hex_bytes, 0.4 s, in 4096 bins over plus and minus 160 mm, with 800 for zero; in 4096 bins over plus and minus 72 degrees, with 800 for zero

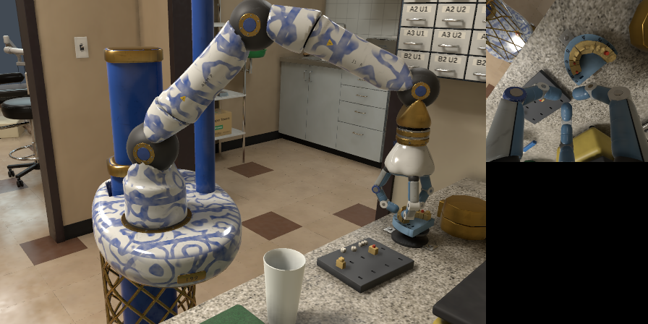R 326 383 807, 2 100 -2, 82 -3 -58, 19, tips 0 -18 133, 16 9 133, -15 8 133. Base. Camera 463, 0 32 95, 100 -1 0

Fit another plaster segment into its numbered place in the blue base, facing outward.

5346BE8D37B2806489DCB80080080080080080080180C801800800800
